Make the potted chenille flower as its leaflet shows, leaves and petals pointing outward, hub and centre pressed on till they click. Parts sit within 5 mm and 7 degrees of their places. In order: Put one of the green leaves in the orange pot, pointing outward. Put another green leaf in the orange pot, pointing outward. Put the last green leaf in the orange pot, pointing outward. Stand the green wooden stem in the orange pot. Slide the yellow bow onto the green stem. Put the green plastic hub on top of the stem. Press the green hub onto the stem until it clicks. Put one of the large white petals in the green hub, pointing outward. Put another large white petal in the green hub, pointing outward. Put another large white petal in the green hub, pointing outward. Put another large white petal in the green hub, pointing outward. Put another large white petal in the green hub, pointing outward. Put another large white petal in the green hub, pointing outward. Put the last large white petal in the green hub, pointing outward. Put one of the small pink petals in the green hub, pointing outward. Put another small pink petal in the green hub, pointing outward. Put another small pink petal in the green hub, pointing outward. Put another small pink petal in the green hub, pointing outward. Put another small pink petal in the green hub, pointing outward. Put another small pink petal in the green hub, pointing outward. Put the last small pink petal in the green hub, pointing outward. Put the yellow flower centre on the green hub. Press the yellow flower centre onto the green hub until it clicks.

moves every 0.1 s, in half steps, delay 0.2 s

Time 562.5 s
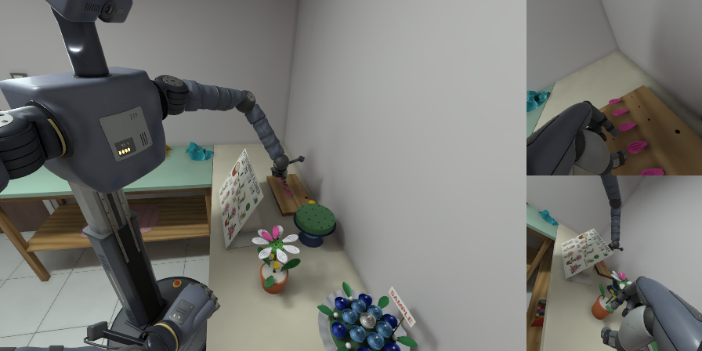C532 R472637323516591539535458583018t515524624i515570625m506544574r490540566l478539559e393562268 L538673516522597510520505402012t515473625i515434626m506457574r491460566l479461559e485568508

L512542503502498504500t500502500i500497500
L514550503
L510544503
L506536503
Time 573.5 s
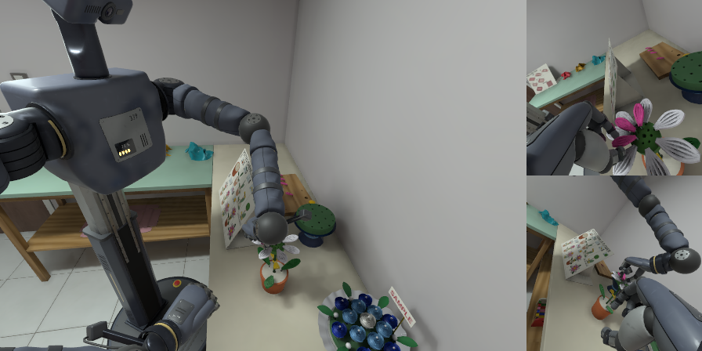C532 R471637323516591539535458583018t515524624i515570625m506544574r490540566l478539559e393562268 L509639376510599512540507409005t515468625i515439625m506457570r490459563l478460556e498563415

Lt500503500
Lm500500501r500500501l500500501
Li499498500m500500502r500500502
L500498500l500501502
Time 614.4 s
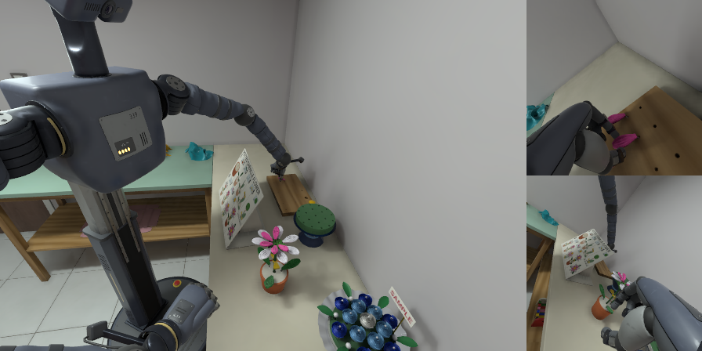C532 R471637323516591539535458583018t515524624i515570625m506544574r490540566l478539559e394561268 L536686542503600506518506402006t515469624i515439625m506456572r490459564l478461558e485581502

Lt500501500i500501500
Lt500502500i500499500
Lt500503500i500497500
Lt500503500i499496500
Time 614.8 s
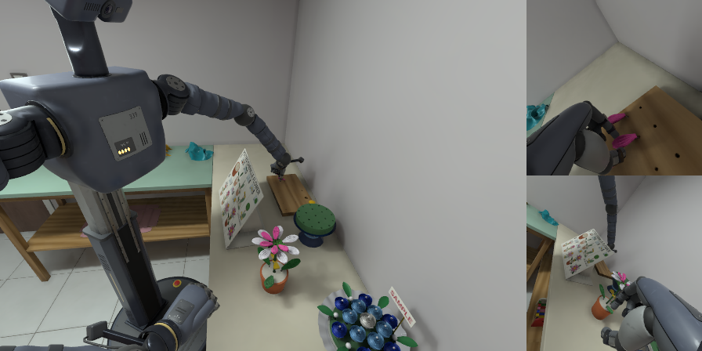C532 R471637323516591539535458583018t515524624i515570625m506544574r490540566l478539559e394561268 L536686542503600506518506402007t515470624i515439626m506456571r490459564l478461557e485581502

Li499496500m500500501
Lt500501500m500500502r500500501l500500501
Li500498500r500500502l500500502
hold
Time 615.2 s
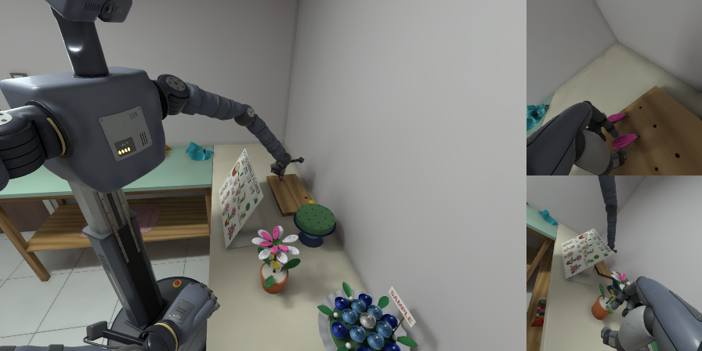C532 R471637323516591539535458583018t515524624i515570625m506544574r490540566l478539559e394561268 L536686542503600506518506402012t515473624i515436625m506456572r490459564l478461557e485581502

L500498500m500500501
Lr500501501
Ll501500500
hold
hold
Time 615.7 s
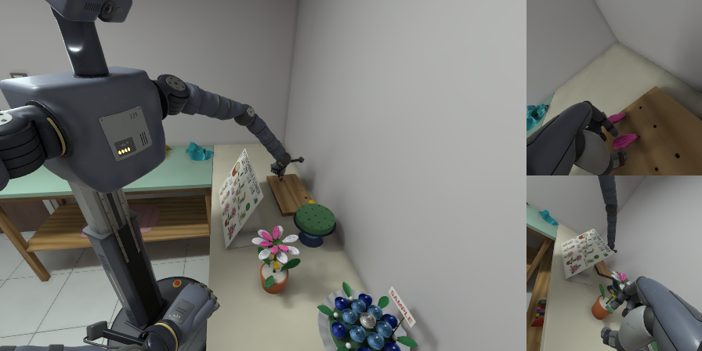C532 R471637323516591539535458583018t515524624i515570625m506544574r490540566l478539559e394561268 L536686542503600506518506402013t515473624i515434625m507456574r490460566l479461559e485581502

Lt500494500i500505500
hold
Li500505500
Lt500499500i500502500
Lt501497499i501504499m500500499r500500499l500500499
Lm500500498r500500498l500500498
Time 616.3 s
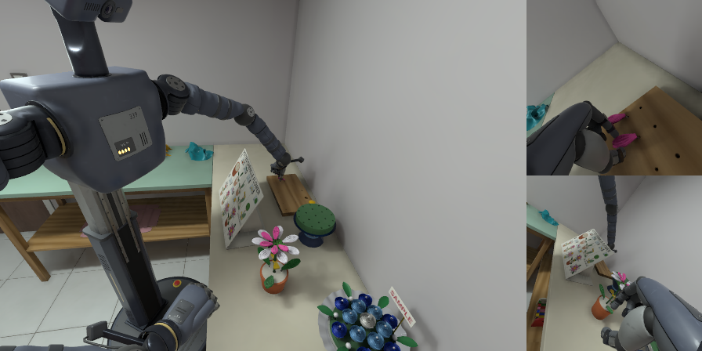C532 R471637323516591539535458583018t515524624i515570625m506544574r490540566l478539559e394561268 L536686542503600506518506402007t515469625i515437626m507456574r490460566l479461559e485581502

Lt500496499i501505499m500500497r500500497
hold
Lr499499498l500499499
Lm500500499
hold
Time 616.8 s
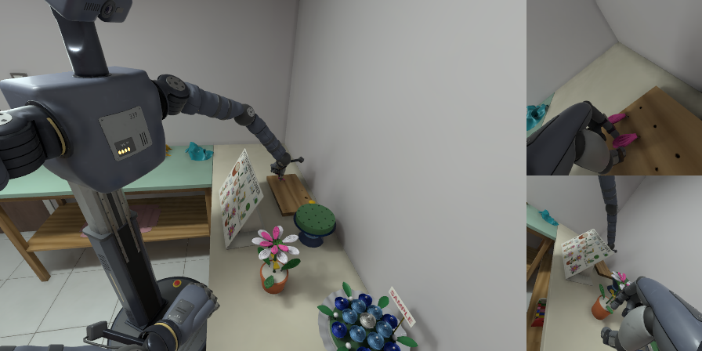C532 R471637323516591539535458583018t515524624i515570625m506544574r490540566l478539559e394561268 L536686542503600506518506402006t515469624i516439626m507456571r491460564l479461557e485581502

Lt500498500i500502500
Lt501500500i500499500m500500501r501501501l500501500
Lt500502500i500498500
Lt500503500i500497500
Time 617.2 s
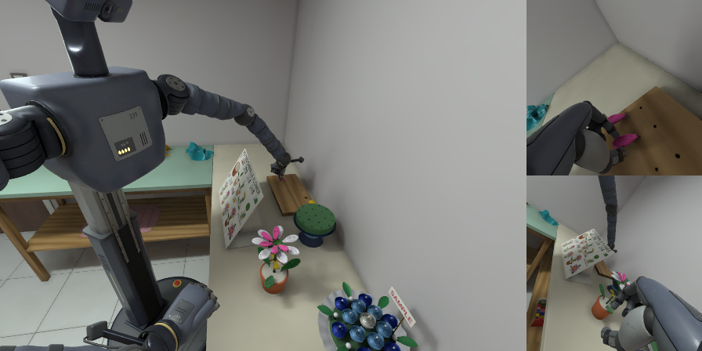C532 R471637323516591539535458583018t515524624i515570625m506544574r490540566l478539559e394561268 L536686542503600506518506402006t515469625i516439626m507456571r490459563l479460557e485581502

Lt500504500i500496500
Li500495500l500500501
Li499497500m500500501r499500501l500500502
Lm500500502r499500502
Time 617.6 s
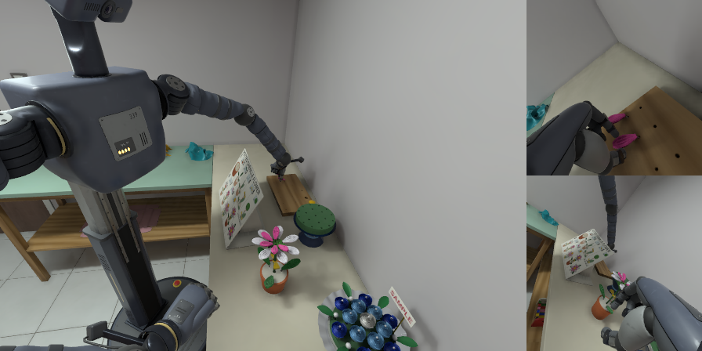C532 R471637323516591539535458583018t515524624i515570625m506544574r490540566l478539559e394561268 L536686542503600506518506402010t515471625i516436626m507456572r491460564l478461557e485581502

hold
Ll501500501
L502500502496500500500
L502500502492500499500
L502500502492500499500
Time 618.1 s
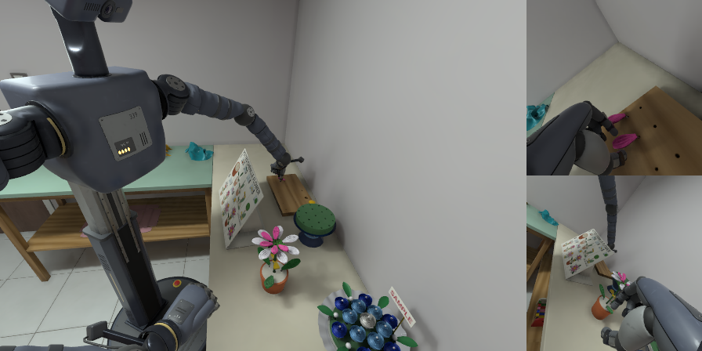C532 R471637323516591539535458583018t515524624i515570625m506544574r490540566l478539559e394561268 L536686542503600506518506402013t515473625i515433626m507456573r490460565l478461559e485581502

hold
hold
hold
Lt500494500i501508500
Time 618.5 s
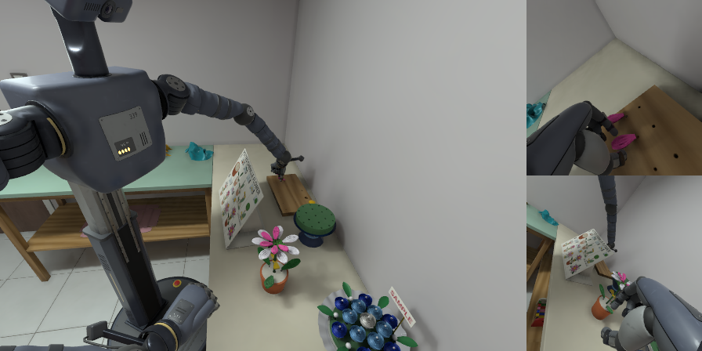C532 R471637323516591539535458583018t515524624i515570625m506544574r490540566l478539559e394561268 L536686542504600502518501402014t515473625i515433626m507456574r490460566l479461559e484581503

hold
Lt500494500i501508500
Lt500497499i501505498
Lt500496499i500506498m500500499r500499499l500500499
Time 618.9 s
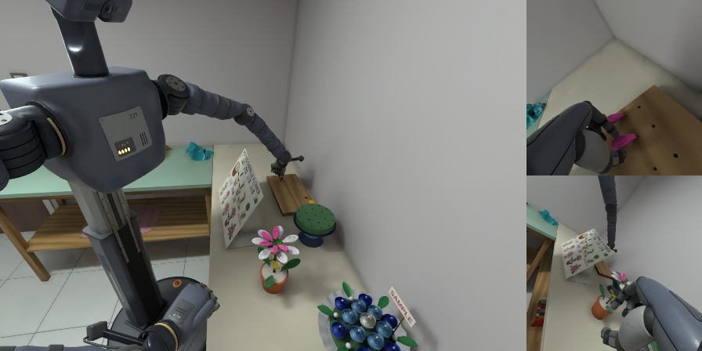C532 R471637323516591539535458583018t515524624i515570625m506544574r490540566l478539559e394561268 L536686542504600502518501402008t515470625i515438627m507456574r490460566l479461559e484581503

Lm500500498r500499498l500500498
Lt500496499i500504499
Lm500501498r500500498
hold
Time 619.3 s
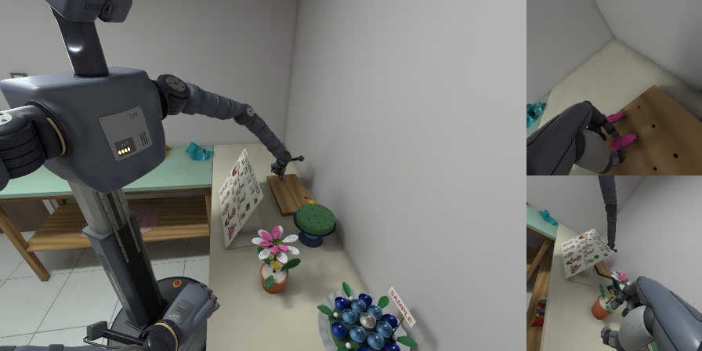C532 R471637323516591539535458583018t515524624i515570625m506544574r490540566l478539559e394561268 L536686542504600502518501402008t515470625i515440626m507456572r490460564l479461558e484581503

L500496500
L500488500
L498480500
L498478500
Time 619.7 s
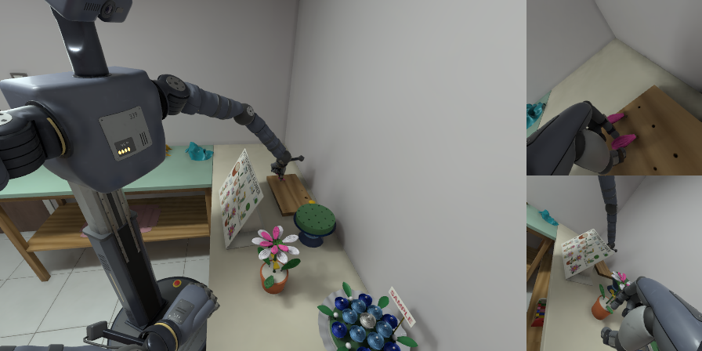C532 R471637323516591539535458583018t515524624i515570625m506544574r490540566l478539559e394561268 L536685542504600502518501402007t515470625i515440626m507457571r490460563l479461557e484580503

L503478494e505476508
L514476480498502500500
L524470463498504500500
L534458444498508500500
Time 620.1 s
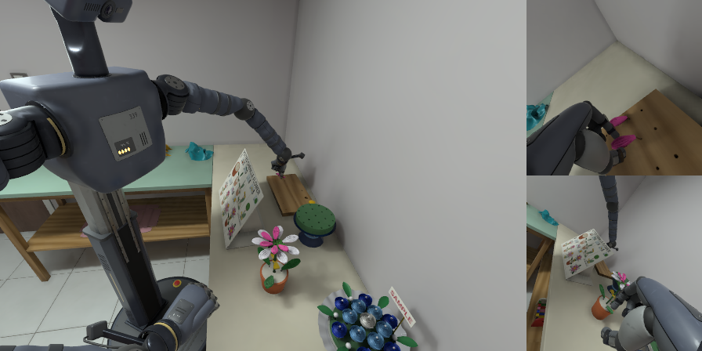C532 R471637323516591539535458583018t515524624i515570625m506544574r490540566l478539559e394561268 L537681541504600502517501402006t515470625i515440626m507457571r490460563l479461557e484576506

L541448429500514500500
L542446423502520500500
L542446417502524498500
L540446415502528496500
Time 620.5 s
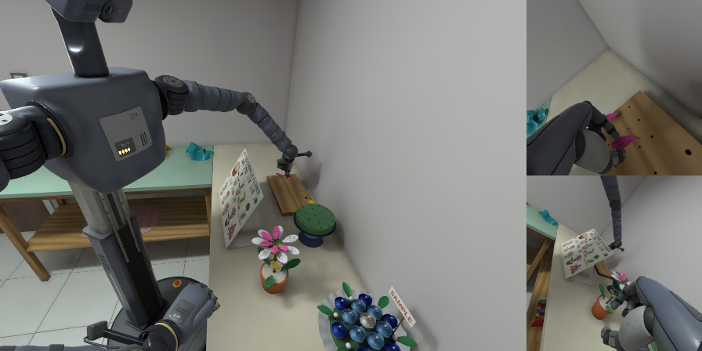C532 R471637323516591539535458583018t515524624i515570625m506544574r490540566l478539559e394561268 L545671528504600501509500400006t515469625i515440626m507457571r490460563l479461557e486569506

L538446416502532496500
L536448416504536496500e508472497
L533448414504538496500
L533450412504540496500
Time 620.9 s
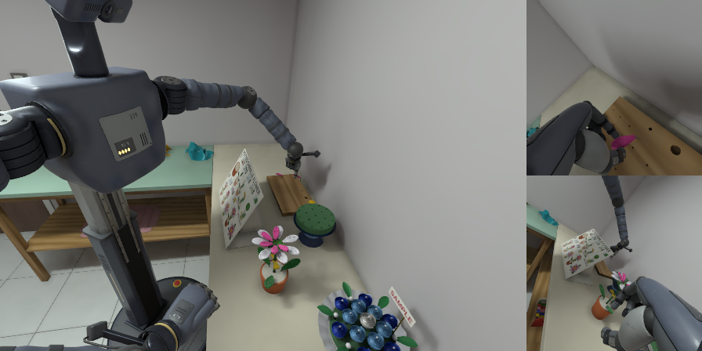C532 R471637323516591539535458583018t515524624i515570625m506544574r490540566l478539559e394561268 L553659510507600501487502401006t515469625i516440626m507457571r490460563l479461557e487563507

L529452413501544494500
L525454411500548496500
L519454414498550498500
L515456412494552501500e497478506
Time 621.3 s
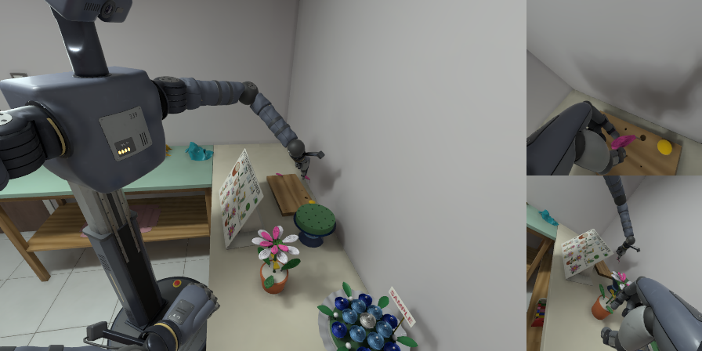C532 R471637323516591539535458583018t515524624i515570625m506544574r490540566l478539559e394561268 L560648491511599501456506410006t515469625i516440626m507457571r490460563l479461557e488559506

L509460415492554503500e497478506
L503464415492556505500
L496470420493558509500
L490474425493558515500
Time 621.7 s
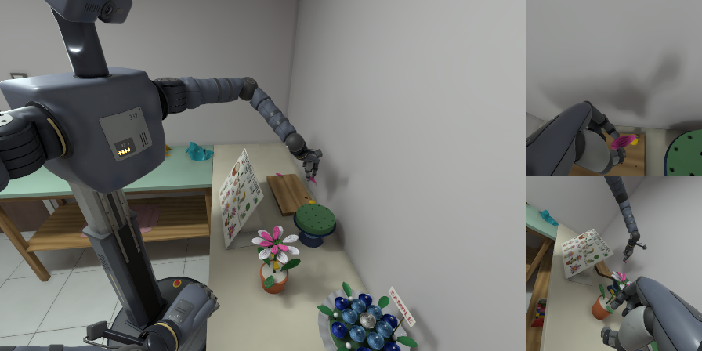C532 R471637323516591539535458583018t515524624i515570625m506544574r490540566l478539559e394561268 L563639471508599493424502435006t515469625i516440626m507457571r490460563l479461557e488554507

L486478427494558517500
L480480426496560517500
Re500498500 L476480426498560516500e512484485
L474482422501560514500e518484478
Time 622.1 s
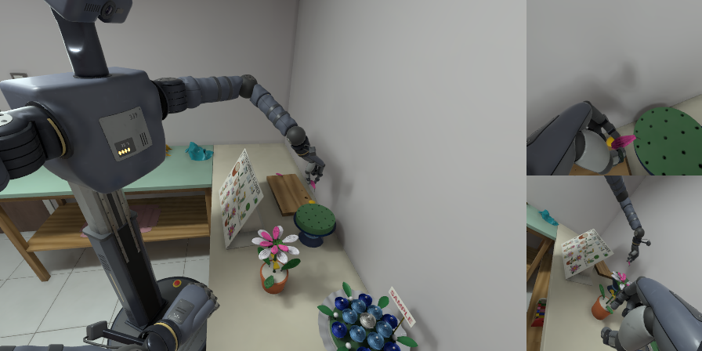C532 R471637323516591539535458583018t515524624i515570625m506544574r490540566l478539559e394561268 L560634454494599488404491473006t515469625i516440626m507457571r490460563l479461557e487552508

L471482418503560510500e521484472
L467482417503558508500e521488472
L465480415502558504500
L463482413500558500500
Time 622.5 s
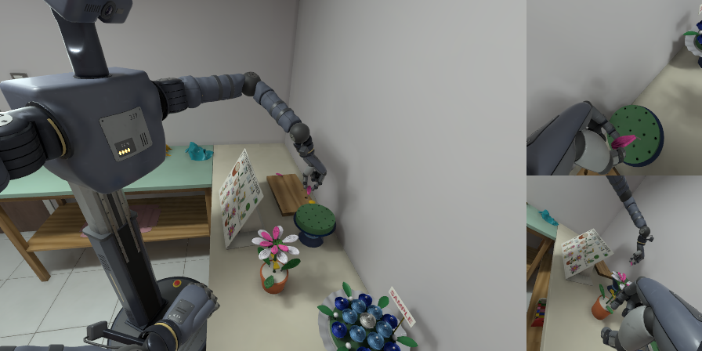C532 R471637323516591539535458583018t515524624i515570625m506544574r490540566l478539559e394561268 L554630437481598496403482517006t515469625i516440626m507457571r490460563l479461557e491549503

L461484412500556498500
L461482410497554494500
L459482410495554492500e520492464
L459482412491552493500
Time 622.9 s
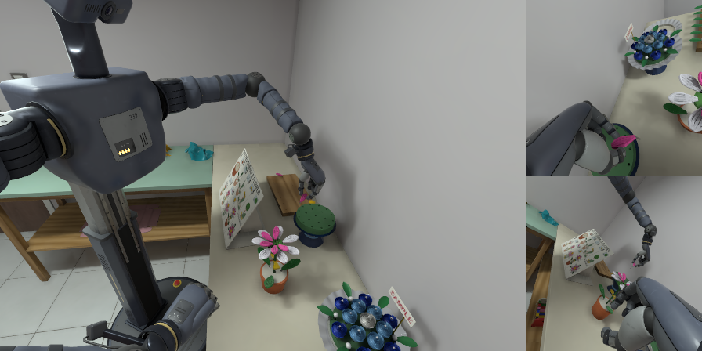C532 R471637323516591539535458583018t515524624i515570625m506544574r490540566l478539559e394561268 L546625418481598505419482556006t515469625i516440626m507457571r490460563l479461557e496548496

L459482412489552493500
L461486414489554491500
L465490417489556491500
L470496423491558491500e519518454
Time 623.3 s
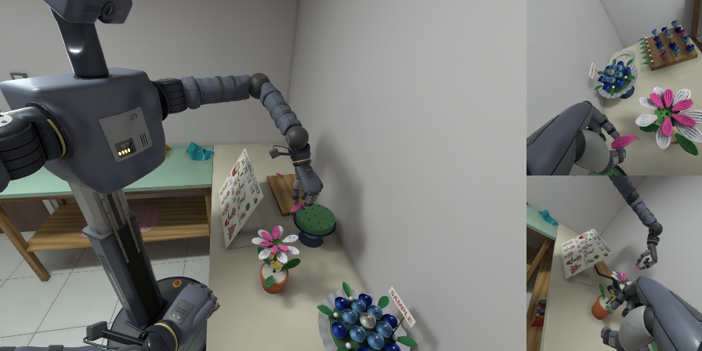C532 R471637323516591539535458583018t515524624i515570625m506544574r490540566l478539559e394561268 L537622399489599505447490584006t515469625i516440626m507457571r490460563l479461557e500547489

L479504432491560489500e517520454
L490512447491560487500
L499524466493548489500
L503536486497526492500
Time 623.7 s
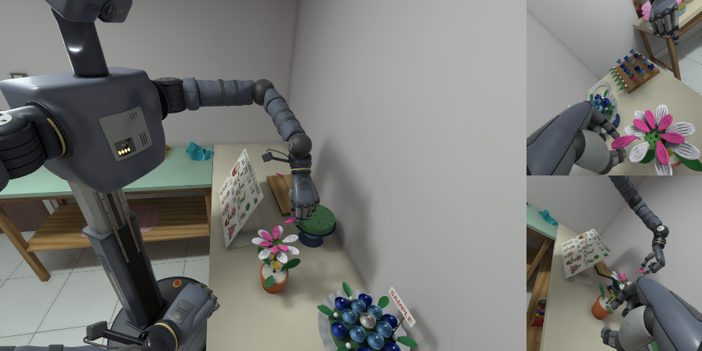C532 R471637323517591539535458583018t515524624i515570625m506544574r490540566l478539559e394561268 L532622382499600501488499599006t515469625i516440626m507457571r490460563l479461557e504551479

L502536498
L500520500
Lt501496499i500502499m500500499l500499499
hold
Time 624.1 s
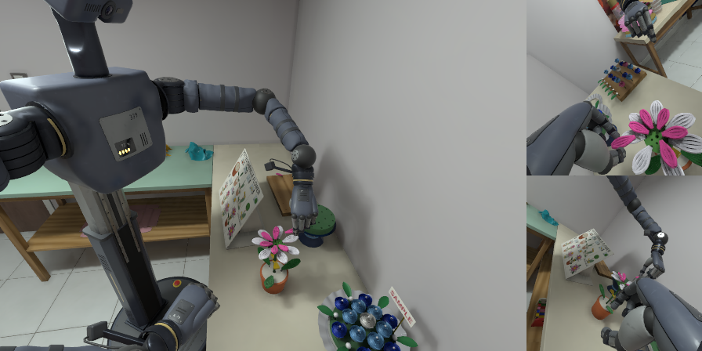C532 R472637323516591539535458583018t515524624i515570625m506544574r490540566l478539559e394561268 L532628379503600499505501600006t515469625i516440626m507457571r490460563l479461557e505558474

hold
L492514501500498502500
L486528501502496504500
L488530501
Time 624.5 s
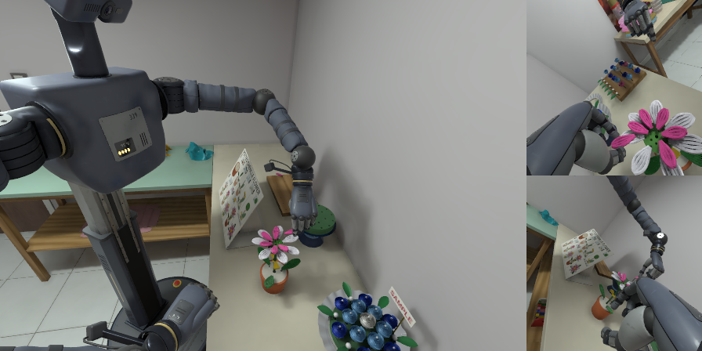C532 R471637323516591539535458583018t515524624i515570625m506544574r490540566l478539559e394561268 L532629379503600499505501600005t515469624i515440625m507457570r490460563l478460556e505558474

L494522501
L496516500
L498512500
L500512500
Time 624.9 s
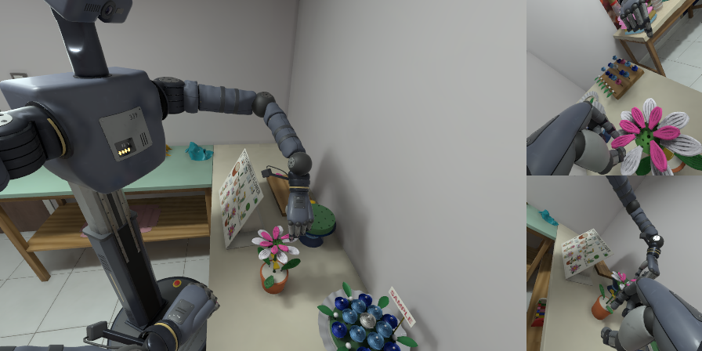C532 R471637323516591539535458583018t515524624i515570625m506544574r490540566l478539559e394561268 L530635379501600500503500600005t515469624i515440625m507457570r490460563l478460556e505561473

L500512500
L500510500
L500510500
L500506500
